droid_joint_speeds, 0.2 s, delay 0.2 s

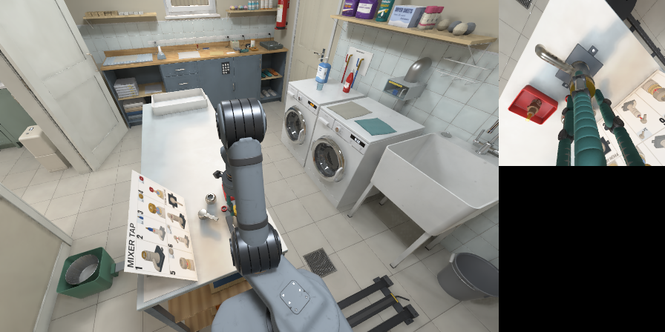R joints -20 28 22 131 -8 32 83, 480 16 1001, -1 0 -100, -99 16 1, 48. Torso joints 857. Base. Camera 18 140 1696, 68 -26 -69, -35 -94 0

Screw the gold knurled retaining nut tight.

[-0.31, 0.41, 0.07, -0.14, -0.08, 0.09, 1.89, 0.70, 0.000, 0.000, 0.000, 0.00]
